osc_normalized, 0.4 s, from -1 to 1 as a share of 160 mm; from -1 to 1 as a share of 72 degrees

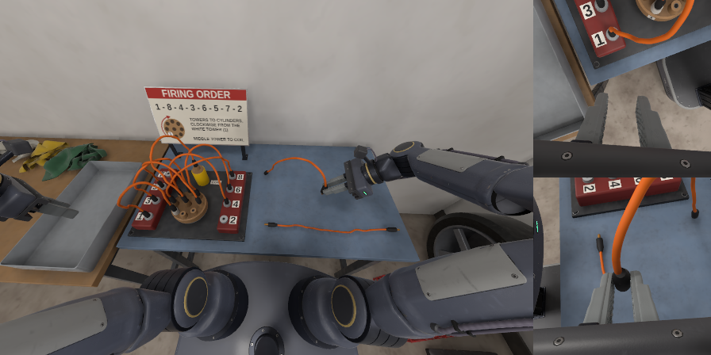R 374 -177 221, 6 69 -72, 100 -9 1, 16. L 218 498 311, 18 -9 -98, -43 -90 0, 28. Base. Head 3 53. Camera 45 4 700, 60 3 -80, 5 -100 0

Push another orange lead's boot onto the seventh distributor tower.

[-0.384, 0.573, 0.001, -0.002, 0.000, -0.147, 1.00, -0.005, 0.002, 0.000, 0.000, 0.000, 0.000, 0.48, 0.000, 0.000, 0.000, 0.000, 0.000]
